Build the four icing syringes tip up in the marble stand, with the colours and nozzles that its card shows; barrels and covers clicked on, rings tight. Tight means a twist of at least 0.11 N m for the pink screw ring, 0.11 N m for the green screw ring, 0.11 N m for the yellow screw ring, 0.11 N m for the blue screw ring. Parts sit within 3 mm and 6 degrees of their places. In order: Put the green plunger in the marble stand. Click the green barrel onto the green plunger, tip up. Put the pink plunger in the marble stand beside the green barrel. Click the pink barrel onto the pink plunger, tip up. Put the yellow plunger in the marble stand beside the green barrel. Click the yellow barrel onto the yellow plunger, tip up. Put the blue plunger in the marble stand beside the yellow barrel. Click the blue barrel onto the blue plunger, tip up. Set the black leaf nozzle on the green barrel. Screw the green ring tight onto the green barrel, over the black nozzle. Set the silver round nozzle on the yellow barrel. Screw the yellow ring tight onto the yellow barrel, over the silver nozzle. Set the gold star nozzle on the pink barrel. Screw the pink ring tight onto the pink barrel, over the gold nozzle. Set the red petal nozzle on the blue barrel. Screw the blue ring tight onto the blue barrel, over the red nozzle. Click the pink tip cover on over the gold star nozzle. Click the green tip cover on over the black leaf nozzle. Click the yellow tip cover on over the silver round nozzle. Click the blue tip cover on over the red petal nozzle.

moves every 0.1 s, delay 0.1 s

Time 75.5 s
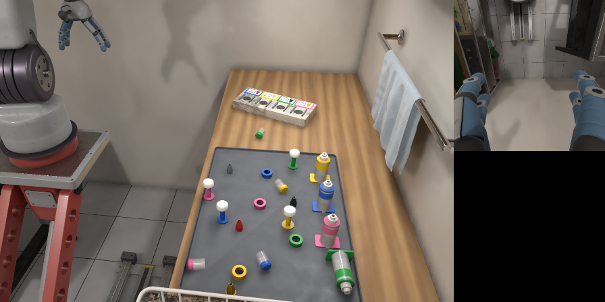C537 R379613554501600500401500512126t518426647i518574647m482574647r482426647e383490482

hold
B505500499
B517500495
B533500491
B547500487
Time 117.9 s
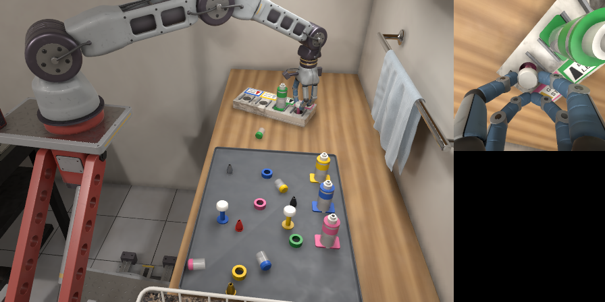C537 R570667546502600500474500597025t519478646i518519646m482507646r482497646e490568510

Rt500508498i500488496m500488495r500513494
Rt500503499i500496499m500496498r500505498
Rt500499500i500501500m500501500r500499500
hold
Rt500499500
Rt500499500i500501500m500501500r500499500
Rt500497500i500503500m500503500r500497500
Rt500493500i500507500m500508500r500492500
R500496500i500506500m500512500r500489500
R500490499t500497500i500503500m500513500r500487500
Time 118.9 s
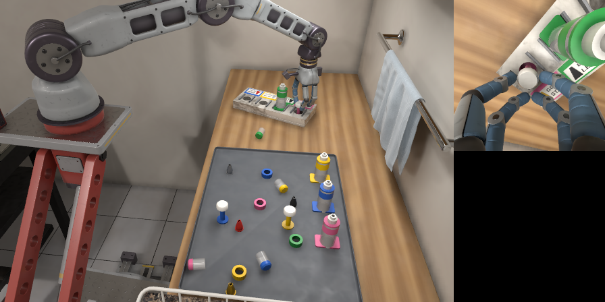C537 R570667546502600500474500597035t519473646i518524647m482512646r482492647e490568510

R500476494i500499500r500487500
R500463487t500502500r500490500
R499459473500504500500i500499500
R498466457499509500500t500503500m500501500
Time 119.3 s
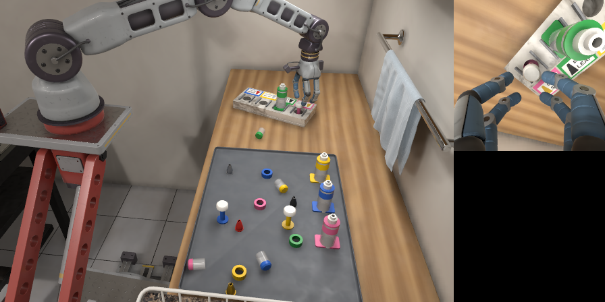C537 R570658543502600500474500597040t519470646i518526647m482524647r482477647e489560509

R497478444499513500500t500503500
R496490439500515500500t500503500
R496498438500516501500
R496500437500517501500
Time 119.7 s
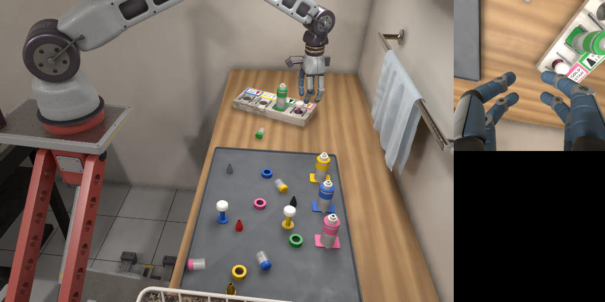C537 R569648522502600499491501600036t519473646i518526647m482525647r482475647e488544497

R497501437500519501500
R496501437500520500500
R496501438500521500500
R496501437499521500500
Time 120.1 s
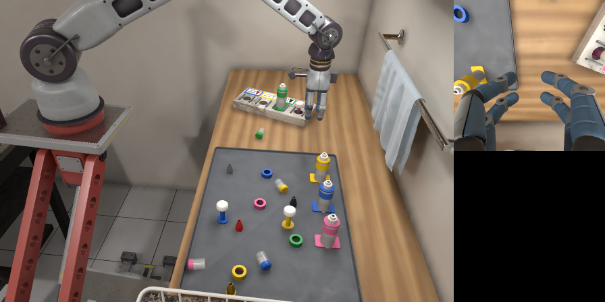C537 R568649496501600500517500598035t519474646i518526647m482525647r482475647e488537483

R497501437499521501500
R496501437500521501500
R496501437500522500500
R496501437500522500500
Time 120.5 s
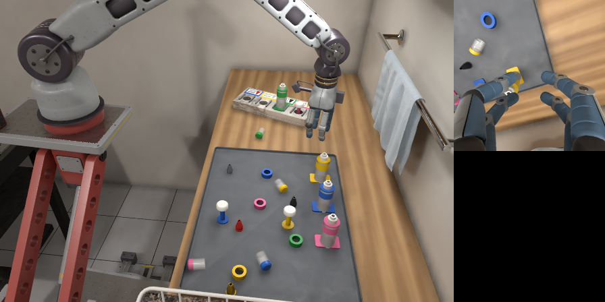C537 R566649470500600499546500589035t519474646i518526647m482525647r482475647e487535469

R496501437500521500500
R496501437500520500500
R496501437500519500500
R496502437500519501500
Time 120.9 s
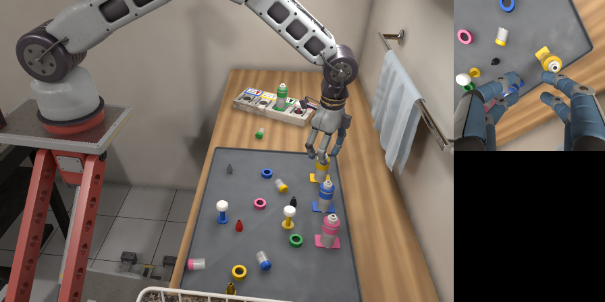C537 R565649443501600500571500570035t519474646i518526647m482525647r482475647e487535454

R496502437500518501500
R497502438499516500500
R496504441499514500500
R497506447500512500500
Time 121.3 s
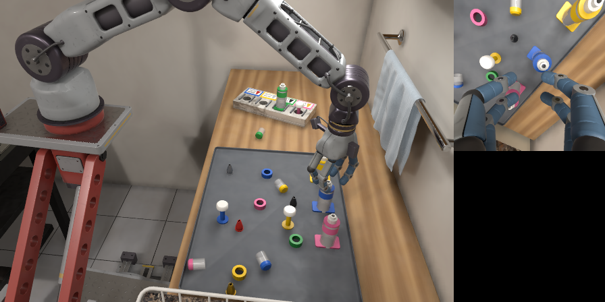C537 R563650417500600500587500550035t519474646i518526647m482525647r482475647e486540440

R497508461500508500500
R499509478
R500507491499501500500
R500503497
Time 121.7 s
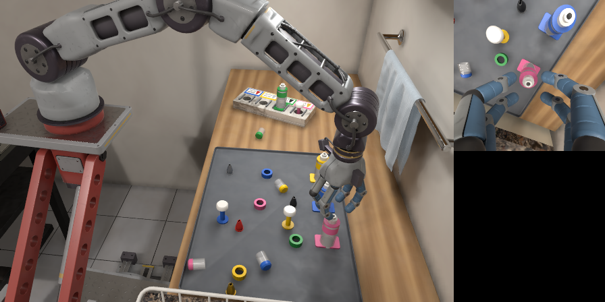C537 R562653400499600500592500539035t519474646i518526647m482525647r482475647e485546431

hold
hold
hold
hold
R500508500
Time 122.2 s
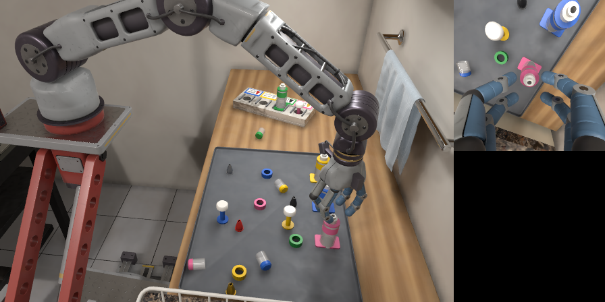C537 R562654399500600499592501538035t519474646i518526647m482525647r482475647e485547431

R500516500
R500523500
R500524500500500499500
R500523500
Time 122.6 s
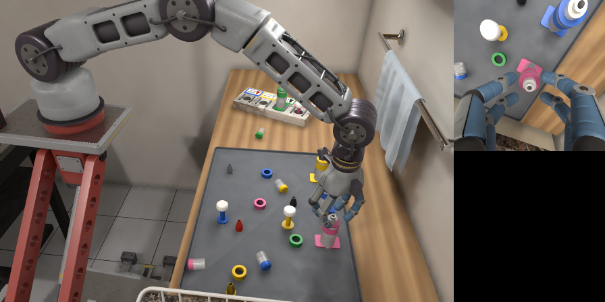C537 R562659399499600499592501538035t519474646i518526647m482525647r482475647e487550430

R500518500
R501510500
hold
hold
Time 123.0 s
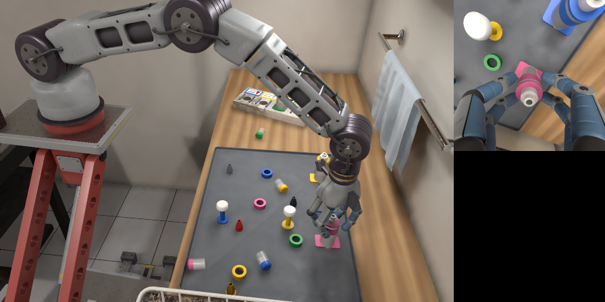C537 R562667399500600499592500538035t519474646i518526647m482525647r482475647e488555429

hold
Ri500498500m500498500r500502500
Rt500504501i500495500m500495500r500505500
Rr500505500
Rt500504500i500495500m500495500r500505500
Rt500506500i500495500m500495500r500505500
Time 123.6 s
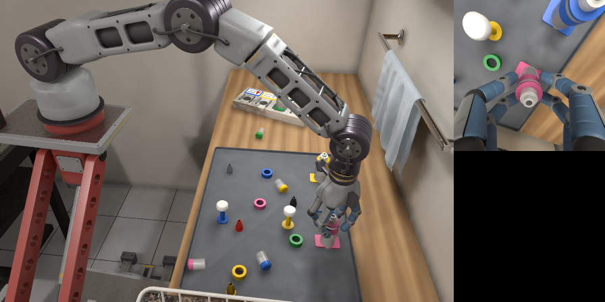C537 R562667399500600499592500538029t519477647i518522647m482522647r482478647e488555429

Rt500506500i500495500m500495500r500505500
Rt500505500i500495500m500495500r500506500
Rt500501499i500499499m500499499r500502499
Rt500509496i500487495m500487495r500513495
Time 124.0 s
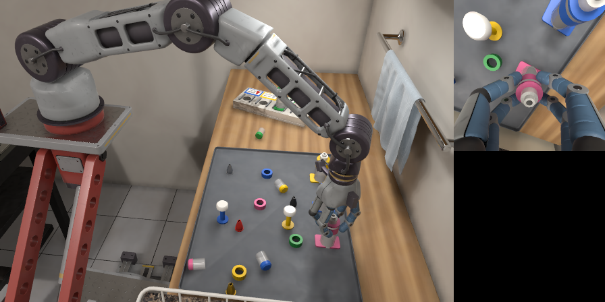C537 R562667399500600499592500538020t519482647i518518647m482518647r482482647e488555429

Rt500517492i500475488m500475488r500524488
Rt500523489i500468483m500468483r500532483
Ri500470485r500530484
R500498500t499520490i500472485m500472485
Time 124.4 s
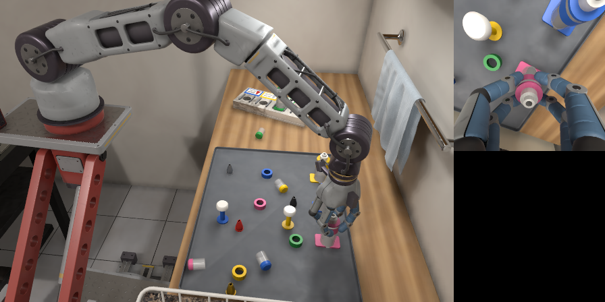C537 R562667399500600499592500538014t519485646i518515645m482514645r482485646e488555429

R500493500i500472485m500472485
R500485500
R500469500
R500455501
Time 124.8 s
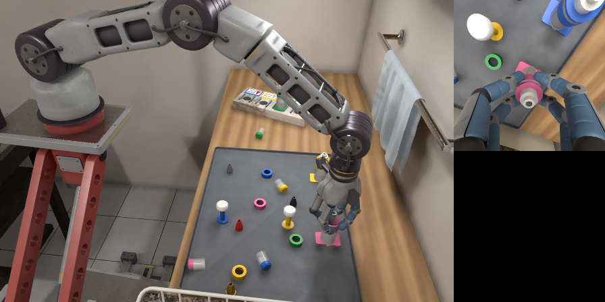C537 R562664399500600499592500538012t520486645i518514645m482514645r482485646e487553430

R501444506500499500500
R501444515501498500500
R501452531500495500500
R502466545500491500500
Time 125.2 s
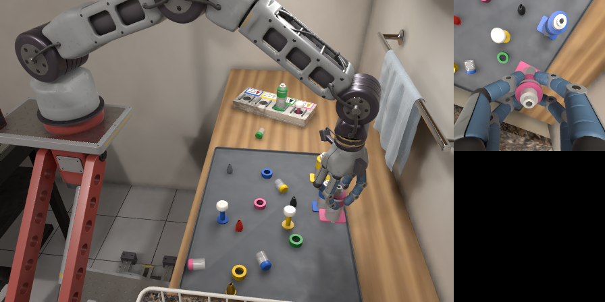C537 R562643402501600500592500540012t520486645i518514645m482514645r482485646e483540433

R502483557500488501500
R502496560500488501500
R502504563500487500500
R502506563501485500500
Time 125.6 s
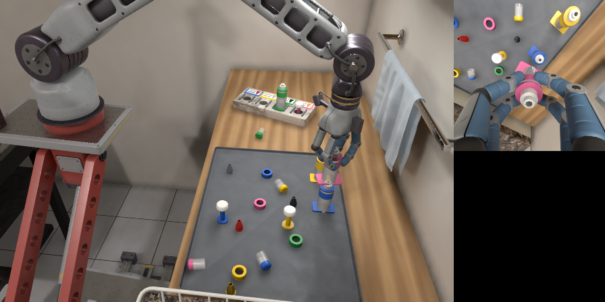C537 R563634424500600499585500553012t520486645i518514645m482514645r482485646e481530445

R502506562501484500500
R502506562500484500500
R502506562500484500500
R502508562500483500500
